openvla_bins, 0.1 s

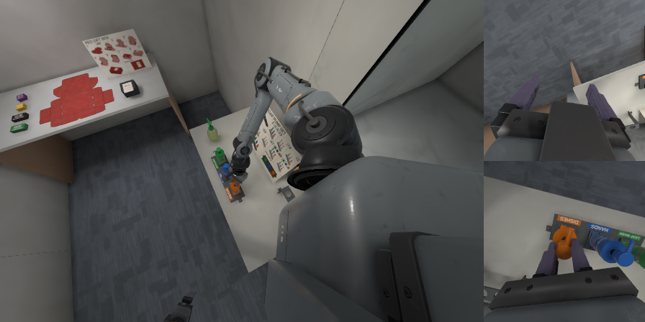R -36 117 908, -16 56 81, -77 -59 26, 28. L -193 548 585, 0 41 91, 18 -90 40, 94. Base. Head -80 66. Camera 1071, 0 -41 -91

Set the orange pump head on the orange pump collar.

128 129 130 128 128 128 55 128 128 128 128 128 128 255 128 128 128 128 128
